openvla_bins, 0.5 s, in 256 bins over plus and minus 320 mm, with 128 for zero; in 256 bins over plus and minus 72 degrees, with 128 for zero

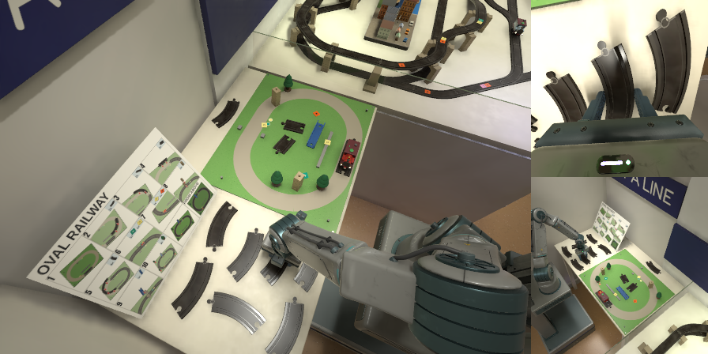R 46 241 791, -2 51 86, 89 40 -22, 51. Base. Camera 1617, 2 -51 -86

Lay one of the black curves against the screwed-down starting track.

140 98 113 128 125 124 97 128 128 128
